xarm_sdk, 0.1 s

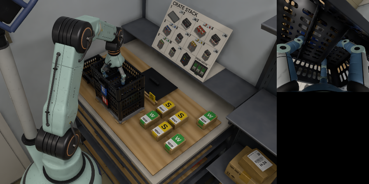R 408 262 209, 0 1 -100, -1 100 1, 85, tips 0 -60 147, 37 26 146, -37 27 146. Base. Camera -100 -584 1091, 43 55 -71, 79 -61 0
arm.set_servo_cartesian([408.0, 262.2, 209.0, 179.6, -0.1, -179.5])
arm.set_gripper_position(508)
arm.move_thumb(0.0, -60.0, 146.6)
arm.move_index(37.1, 26.4, 146.1)
arm.move_middle(-37.4, 26.5, 146.2)
base.move(0.0, 0.0, 0.0)

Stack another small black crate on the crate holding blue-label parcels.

arm.set_servo_cartesian([408.2, 262.0, 204.2, 179.8, -0.5, -179.9])
arm.set_gripper_position(419)
arm.move_thumb(0.0, -42.5, 145.6)
arm.move_index(32.1, 14.5, 145.1)
arm.move_middle(-31.4, 13.5, 144.2)
base.move(0.0, 0.1, 0.0)
